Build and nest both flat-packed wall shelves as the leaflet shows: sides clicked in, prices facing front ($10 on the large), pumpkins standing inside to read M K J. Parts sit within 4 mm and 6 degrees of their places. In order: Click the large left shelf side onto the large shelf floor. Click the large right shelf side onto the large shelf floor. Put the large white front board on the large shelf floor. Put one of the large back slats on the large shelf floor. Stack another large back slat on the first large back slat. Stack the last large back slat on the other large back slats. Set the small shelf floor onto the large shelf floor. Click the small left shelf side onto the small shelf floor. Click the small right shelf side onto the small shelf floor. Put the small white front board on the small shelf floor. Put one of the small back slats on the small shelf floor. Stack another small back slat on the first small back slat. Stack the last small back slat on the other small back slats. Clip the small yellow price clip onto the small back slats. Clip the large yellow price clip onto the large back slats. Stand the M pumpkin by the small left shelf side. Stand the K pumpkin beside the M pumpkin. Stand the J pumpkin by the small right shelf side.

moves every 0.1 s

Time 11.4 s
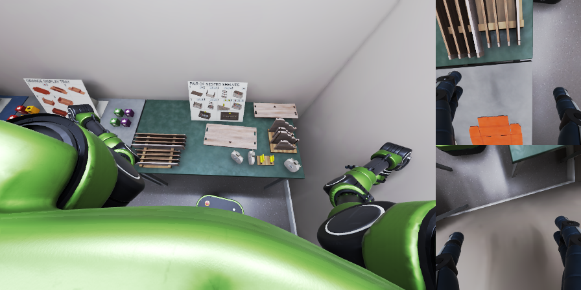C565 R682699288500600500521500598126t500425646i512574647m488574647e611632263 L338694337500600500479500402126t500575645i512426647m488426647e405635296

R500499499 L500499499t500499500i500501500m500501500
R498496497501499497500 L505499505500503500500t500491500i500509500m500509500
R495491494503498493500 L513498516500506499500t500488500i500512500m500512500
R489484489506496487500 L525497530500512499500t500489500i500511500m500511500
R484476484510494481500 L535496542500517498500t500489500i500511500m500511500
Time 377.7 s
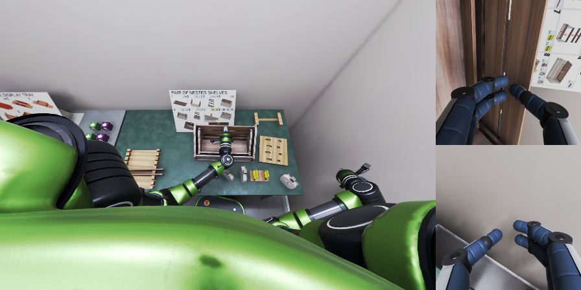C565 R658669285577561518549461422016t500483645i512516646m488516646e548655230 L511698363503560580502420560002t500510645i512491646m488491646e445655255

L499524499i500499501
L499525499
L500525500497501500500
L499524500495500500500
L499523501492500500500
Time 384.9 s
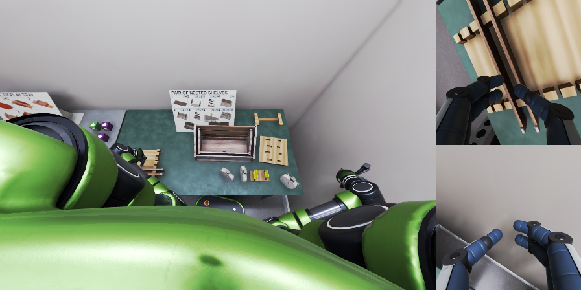C565 R658669285577561518549461422016t500483645i512516646m488516646e548655230 L382711310480596479541527587014t500516645i512485647m488485646e453655253

L471508478517461489500
L475506481515467491500
L481504485511475493500
L488502490507485496500
hold
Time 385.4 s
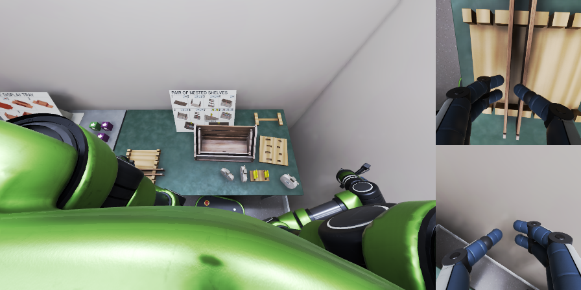C565 R658669285577561518549461422016t500483645i512516646m488516646e548655230 L373714304499600494502506600014t500516645i512485647m488485646e452655256

L498500498501497500500
hold
hold
hold
L501509498
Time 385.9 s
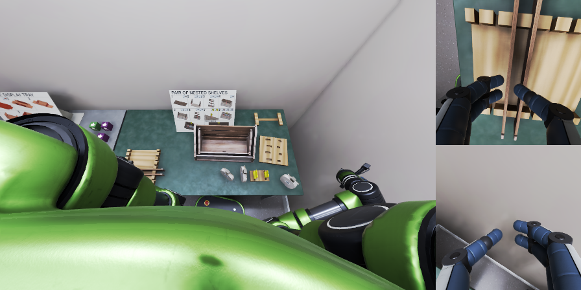C565 R658669285577561518549461422016t500483645i512516646m488516646e548655230 L373714303500600495499505600014t500516645i512485647m488485646e452655256

L501518497
L502523497
L501523498
L501522499
L500520499t500496500i500505500m500504500
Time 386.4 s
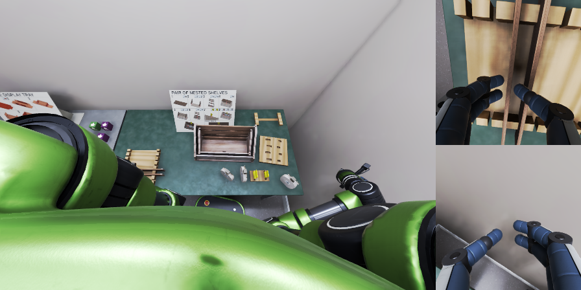C565 R658669285577561518549461422016t500483645i512516646m488516646e548655230 L373722303500600495499505600014t500516645i512485647m488485646e452655256

L500514499t500495500i500506500m500505500
L500507500t500495500i500506500
Lt500495500i500506499m500505500
Lt500499500i500502499m500505500
Li500501499m500502500
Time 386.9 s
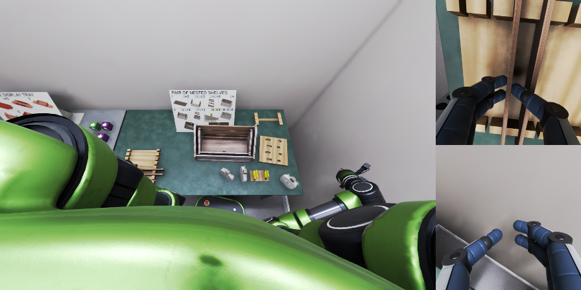C565 R658669285577561518549461422016t500483645i512516646m488516646e548655230 L373725303500600495499505600004t500512646i512490647m488491647e452655256

Lt500491496i500508497m500505497
Lt500483492i500513495m500510495
Lt500478488i500518492m500515492
hold
Lt500481490m500515493
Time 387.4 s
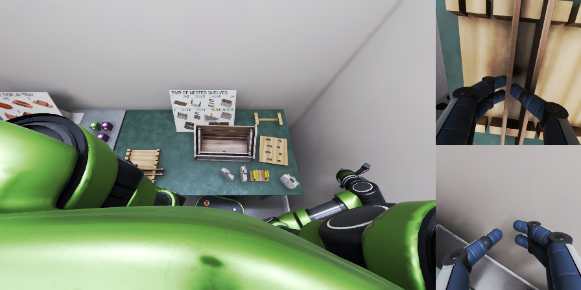C565 R658669285577561518549461422016t500483645i512516646m488516646e548655230 L373725303500600495499505600001t500509645i512491647m488491646e452655256

hold
hold
L501500499
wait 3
L500487500
L500474500
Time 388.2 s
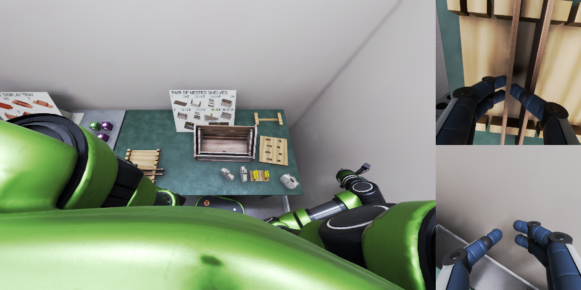C565 R658669285577561518549461422016t500483645i512516646m488516646e548655230 L373724303499600495499505600001t500509645i512491647m488491646e453655256

L500458500
L499449501500502501500
L496449509499510506500
L492456517498520511500
L488468526497528517500
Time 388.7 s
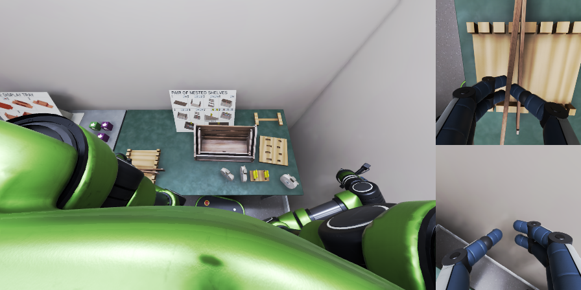C565 R658669285577561518549461422016t500483645i512516646m488516646e548655230 L372705306491599494512507599001t500509645i512491647m488491646e453655255

L486479531496533520500
L486485536497535522500
L488487538497536522500
L491486541498537522500
L494485543498537522500
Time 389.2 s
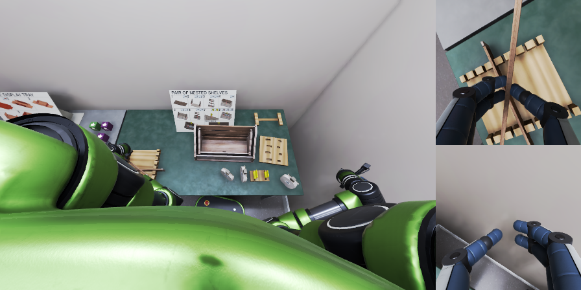C565 R658669285577561518549461422016t500483645i512516646m488516646e548655230 L366699321460592502553521582001t500509645i512491647m488491646e449656257

L497483545498538522500
L501483547498538522500
L505482549498538522500
L509482550499538521500
L513481551499538521500
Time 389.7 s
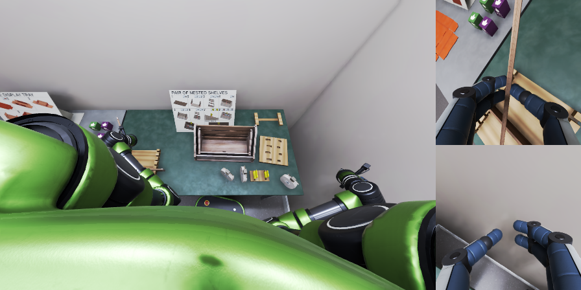C565 R658669285577561518549461422016t500483645i512516646m488516646e548655230 L367692342441577526578544545001t500509645i512491647m488491646e446655259

L518480551500538521500
L523480551500538521500
L527480550500538520500
L531480549500538520500
L535481548500538520500
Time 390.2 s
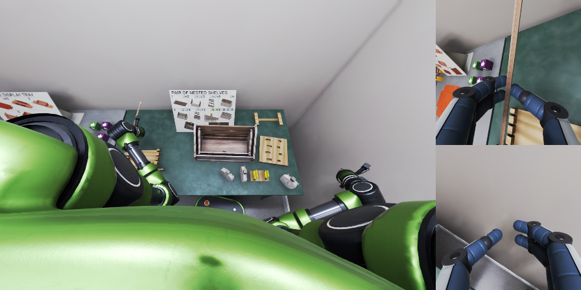C565 R658669285577561518549461422016t500483645i512516646m488516646e548655230 L376684363443560557574567503001t500509645i512491647m488491646e445655262

L539482546500538520500
L543482544500538520500
L547482541500538520500
L550483539500538520500t500482491i500518491m500516492
L553484535500538519500
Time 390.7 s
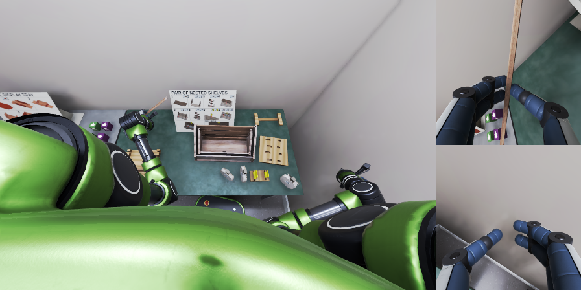C565 R658669285577561518549461422016t500483645i512516646m488516646e548655230 L395677382466547581545584470001t500509645i512491647m488491646e444655266

L556486533500538519500
L559487529500538519500
L560488526501539519500
L562489521501539519500
L562491518501539519500
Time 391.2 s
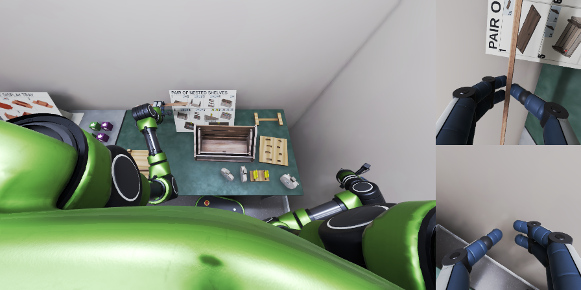C565 R658669285577561518549461422016t500483645i512516646m488516646e548655230 L420672393501542591501591458001t500509645i512492647m488491646e444654270

L563492514501538519500
L564493511501538519500
L564494506501538520500
L563495503501538520500
L562496499501538520500
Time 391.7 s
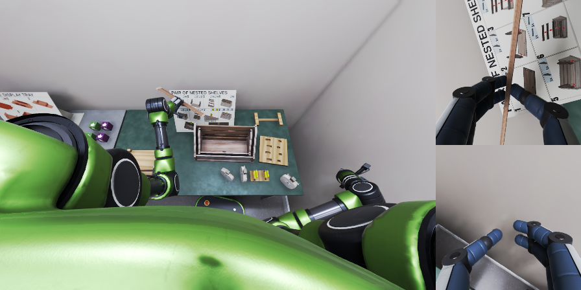C565 R658669285577561518549461422016t500483645i512516646m488516646e548655230 L446670397535546581456585471001t500509645i512492647m488491646e446654274

L561498496501538519500
L559499492501538520500
L558500489501538520500
L555500487501538520500
L553500484501538520500
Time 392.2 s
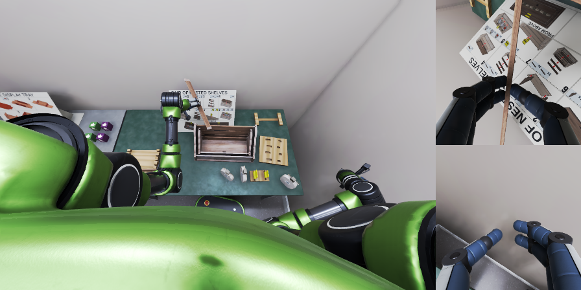C565 R658669285577561518549461422016t500483645i512516646m488516646e548655229 L470670393558559557427568503001t500509645i512492647m488491646e449653279

L550501482501538520500
L548501481502538520500
L545501479502538520500
L542501478502538521500
L539500478502538521500
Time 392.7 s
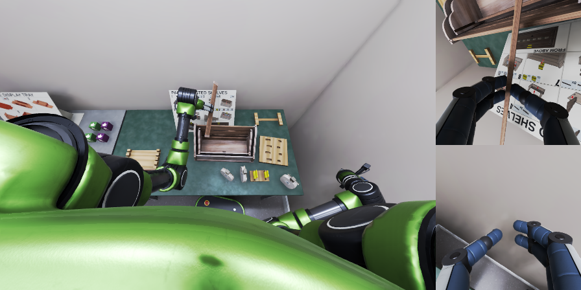C565 R658669285577561518549461422016t500483645i512516646m488516646e548655229 L489671385560576526423545546001t500509645i512492647m488491646e453652283

L536500477502538521500
L533499477502538521500
L531498477502537521500
L529497478503537522500
L527497478503537522500
